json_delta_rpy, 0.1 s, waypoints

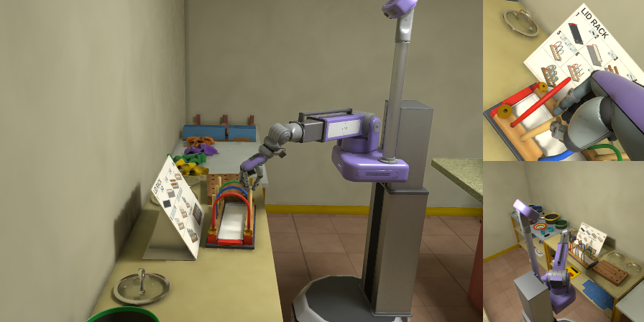R 575 457 1049, 1 0 -100, 97 24 1, 9, tips 17 36 121, 24 59 122, 7 61 123, -8 29 64, -17 31 56. Base. Camera 657 2103 1659, -3 -96 -29, -100 2 2

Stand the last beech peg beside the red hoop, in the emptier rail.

{"arm": {"position": {"x": -8.4, "y": -8.2, "z": 17.0}, "rotation": {"roll": -0.2, "pitch": 0.3, "yaw": 0.5}, "grip": 0.13, "thumb": {"thumb_x": 0.0, "thumb_y": -2.0, "thumb_z": 0.0}, "index": {"index_x": 0.0, "index_y": 3.0, "index_z": 1.0}, "middle": {"middle_x": 0.0, "middle_y": 2.0, "middle_z": 0.0}, "ring": {"ring_x": 0.0, "ring_y": 0.0, "ring_z": 2.0}, "little": {"little_x": 0.0, "little_y": 0.0, "little_z": 2.0}}, "base": {"forward": -0.1, "left": 0.3, "turn_left": 0.0}}
